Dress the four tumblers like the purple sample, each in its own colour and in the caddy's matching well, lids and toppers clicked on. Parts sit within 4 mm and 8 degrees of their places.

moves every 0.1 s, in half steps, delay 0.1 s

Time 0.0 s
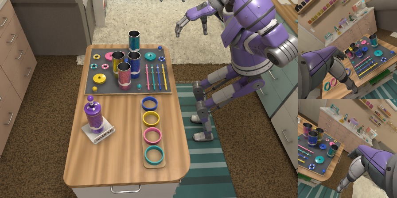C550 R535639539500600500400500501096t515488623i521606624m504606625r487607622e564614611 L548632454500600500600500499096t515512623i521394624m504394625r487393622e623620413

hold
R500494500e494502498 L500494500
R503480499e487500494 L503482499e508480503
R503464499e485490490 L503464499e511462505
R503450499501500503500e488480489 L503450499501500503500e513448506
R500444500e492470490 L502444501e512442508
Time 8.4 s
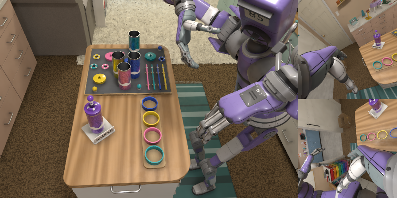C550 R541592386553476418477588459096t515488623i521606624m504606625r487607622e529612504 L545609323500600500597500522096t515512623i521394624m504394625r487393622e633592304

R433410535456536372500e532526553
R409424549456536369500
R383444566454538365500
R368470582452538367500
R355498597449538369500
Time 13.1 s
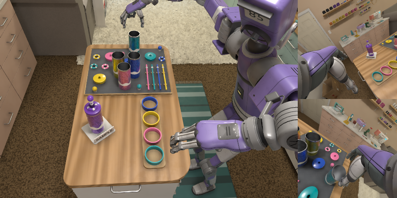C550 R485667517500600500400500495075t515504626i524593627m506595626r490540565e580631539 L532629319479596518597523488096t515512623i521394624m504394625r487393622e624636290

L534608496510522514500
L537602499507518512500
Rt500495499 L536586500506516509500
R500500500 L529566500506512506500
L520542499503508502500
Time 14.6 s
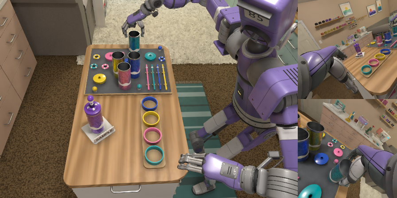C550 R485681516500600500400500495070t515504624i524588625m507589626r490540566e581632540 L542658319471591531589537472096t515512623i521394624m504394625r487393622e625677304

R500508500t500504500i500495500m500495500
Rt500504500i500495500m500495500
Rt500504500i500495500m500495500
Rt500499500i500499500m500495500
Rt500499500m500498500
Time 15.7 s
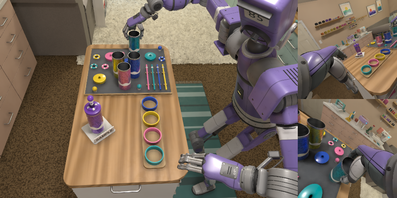C550 R486683516500600500400500495054t515511624i524580625m506581625r490540562e581632540 L542658319471591531589537472096t515512623i521394624m504394625r487393622e625677304

Rr500500497
hold
R500496500r500501497
R500482500
R499462497
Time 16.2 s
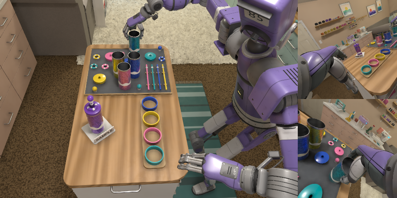C550 R486683516500600500400500495054t515511624i524580626m507580625r490541558e581632540 L542658319471591531589537472096t515512623i521394624m504394625r487393622e625677304

R499434487500498500500r500501498
R501414474500496500500
R501402460500494500500
R500400450500494500500
R500406440500492500500
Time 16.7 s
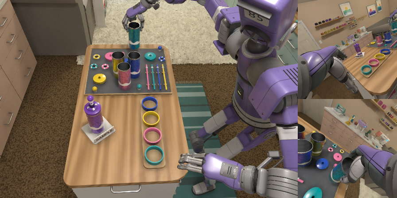C550 R486663510500600500400500492054t515511624i524580626m507580625r490542556e577631539 L542658319471591531589537472096t515512623i521394624m504394625r487393622e625677304

R500416428500492500500
R502428415500490500500
R503440406500488500500
R504454397500488500500e433484474
R506468391500486500500e437480472 Le503498502
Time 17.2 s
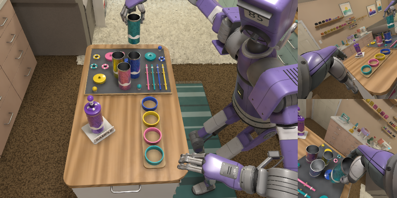C550 R486643489500600500401500484054t515511624i524580626m507580625r490542556e561629534 L542658319471591531589537472096t515512623i521394624m504394625r487393622e625677304

R507484389498486499500t503524496r500501500e438482470
R509498390499486497500e439486466
R510504389500486500500
R511512387500486500500
R512522390500486500500
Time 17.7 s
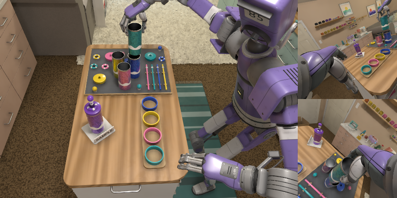C550 R489641459500600500404500471054t516511624i524580626m507580625r490543556e545625524 L542658319471591531589537472096t515512623i521394624m504394625r487393622e625677304

R512526392498486499500
R515528392497486501500e446494447
R515528392499486502500t501523496e445494439
R517528393500486500500e445498434
R518530394500486500500e449498429
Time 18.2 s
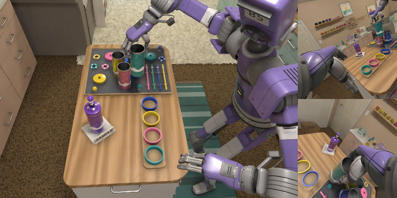C550 R492648431500600500409500459054t516511624i524580626m507580625r490543556e530624509 L542658319472591531589537472096t515512623i521394624m504394625r487393622e625677304

R519530392500486500500
R520530395498488499500
R521532394497486501500
R522530396499486502500
R523532397500486500500e470506415
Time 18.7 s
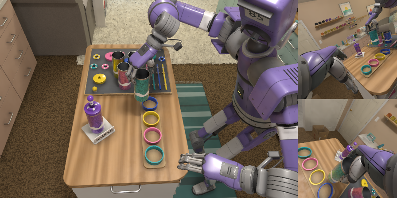C550 R498656402500600500414500448054t516511624i524580626m507580625r490543556e518626487 L542658319472591531589537472096t515512623i521394624m504394625r487393622e625677304

R524532396500488500500e476504407
R525532394499488502500e482508406
R528532394497486501500e488512407
R528536398498486499500
R528534401500486500500t500523497i499488498
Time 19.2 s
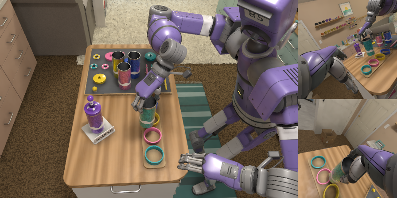C550 R505666372500600500422501438054t516511624i524580626m507580625r490543556e514628462 L542658319472591531589537472096t515512623i521394624m504394625r487393622e625677304

R528532405499488502500
R527528414497490501500
R521522437497492501500
R512516460500494500500e507502464
R506508480
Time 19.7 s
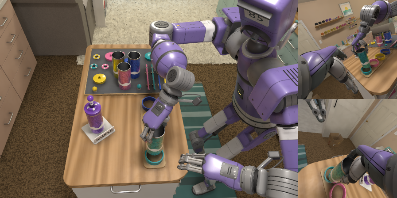C550 R511673353500600500427500431054t515511624i524580625m507580625r490543556e516632444 L542658319471591531589537472096t515512623i521394624m504394625r487393622e625677304

hold
hold
hold
hold
hold
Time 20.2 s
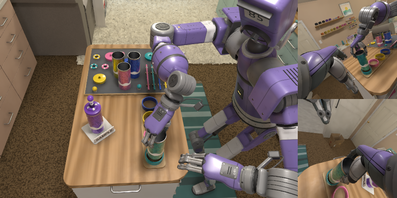C550 R512674351500600500428500431054t515511624i524580625m507580625r490543556e516632443 L542658319471591531589537472096t515512623i521394624m504394625r487393622e625677304

hold
R497508501
R497518501
R497526501t503524497
R500530500
R500530500
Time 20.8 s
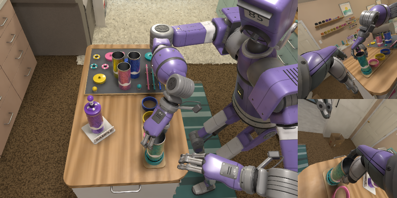C550 R511680351500600500428500431054t516511625i524580625m507580625r490543556e516635443 L542658319471591531589537472096t515512623i521394624m504394625r487393622e625677304

R500528500
R500516500
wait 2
R500502500t501518498i499491499m500492498
R500504500t500506500i500497500m500497500
Rt500499500i500501500m500501500
Rt500499500i500501500m500501500 L500500500
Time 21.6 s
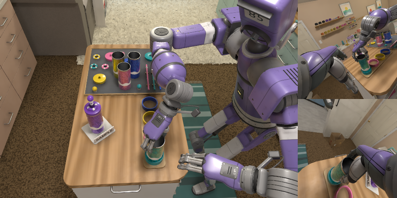C550 R511683351500600500428500431057t516509625i524581625m507581626r490543556e516637444 L542658319471591531589537472096t515512623i521394624m504394625r487393622e625677304

Rt500499500i500502500m500502500
Rt500499500i500502500m500502500
Rt500495500i500506500m500506500r500499502
R500496500t500490500i500511500m500511500r500499505
R500476500t499489500i500513500m500513500r500499505
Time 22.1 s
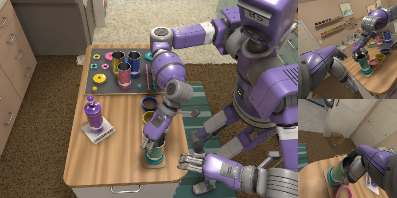C550 R511682352500600500428500431075t516501625i524591626m507591626r490542559e516637444 L542658319471591531589537472096t515512623i521394624m504394625r487393622e625677304

R500454500t499493500r500499506
R500444500r500499505e500464500
R498446506r500499504e499464504
R488456533500504500500t500501500e494474530
R476468564500508500500e490484558
